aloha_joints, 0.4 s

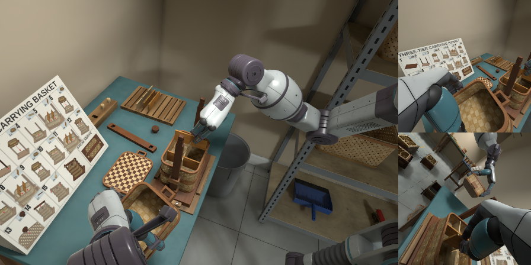R joints 26 29 -9 123 60 -82 -50, 576 -153 183, 35 6 -94, 20 97 13, 0, tips 21 48 153, 25 67 155, 9 55 79. L joints 88 65 -90 109 94 -36 21, 631 184 214, -21 -42 -88, -90 44 0, 119, tips 23 25 147, 30 -116 154, 5 -115 154. Torso joints 541. Base. Camera 487 456 795, 10 -71 -69, -95 -28 15
[1.529, 1.132, -1.572, 1.909, 1.644, -0.621, 0.359, 1.00, 0.023, 0.025, 0.147, 0.030, -0.116, 0.154, 0.005, -0.115, 0.154, 0.446, 0.510, -0.164, 2.143, 1.050, -1.427, -0.875, 0.00, 0.021, 0.048, 0.153, 0.025, 0.067, 0.155, 0.009, 0.055, 0.079, 0.541, 0.000, 0.000, 0.000]

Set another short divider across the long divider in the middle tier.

[1.529, 1.131, -1.573, 1.909, 1.644, -0.622, 0.359, 0.88, 0.021, 0.020, 0.149, 0.029, -0.111, 0.154, 0.006, -0.104, 0.153, 0.428, 0.502, -0.162, 2.131, 1.041, -1.414, -0.898, 0.00, 0.022, 0.056, 0.150, 0.025, 0.059, 0.152, 0.009, 0.055, 0.079, 0.542, 0.000, 0.000, 0.000]
